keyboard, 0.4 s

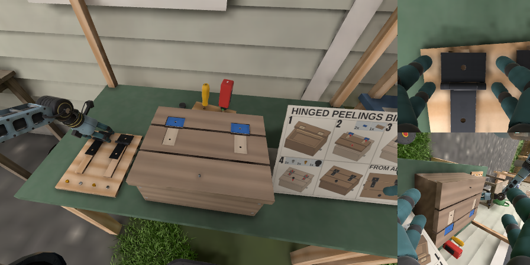R 317 261 101, -82 57 3, -57 -82 -12, 99, tips 19 -58 131, 19 58 131, -19 58 131, -19 -58 131. L -408 552 467, 8 94 33, 98 0 -22, 73, tips 19 45 131, 19 -45 131, -19 -45 131, -19 44 131. Base. Head 8 49. Camera 581, 0 76 65, 100 0 0

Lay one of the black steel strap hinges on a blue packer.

L> x21 thumb 0 -9 0 index 0 9 0 middle 0 11 0 ring 0 -10 0
